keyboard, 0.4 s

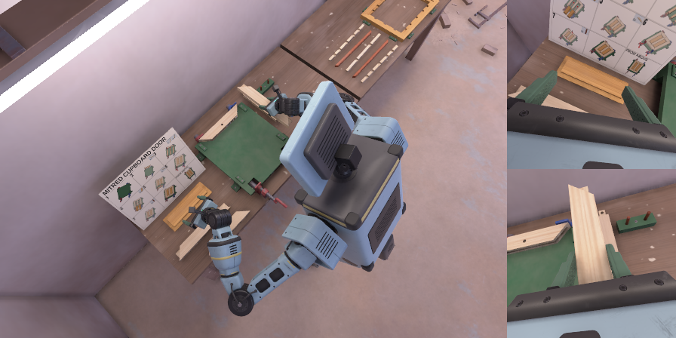R 14 1374 887, -55 66 51, 68 -1 74, 48. L -305 1356 347, -66 67 35, 47 -1 89, 110. Base. Camera 2360, -3 93 37, 100 3 0

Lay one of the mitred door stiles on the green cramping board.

R> a57 s91 x12
